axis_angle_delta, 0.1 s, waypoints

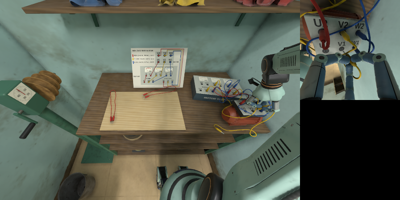R 320 -364 1091, -18 -42 -89, -35 -82 46, 7, tips 0 -9 130, 11 5 133, -12 5 132. Base. Camera 47 209 1521, 60 -1 -80, -1 -100 0

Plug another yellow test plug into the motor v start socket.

position: 0.0 -0.2 -0.6; rotation: 0.79 -0.61 0.02 0.5; gripper: 0.0; thumb: 0.0 0.0 0.0; index: -1.0 -0.2 -0.7; middle: 1.0 -0.2 -0.7
base: 0.0 0.0 0.0
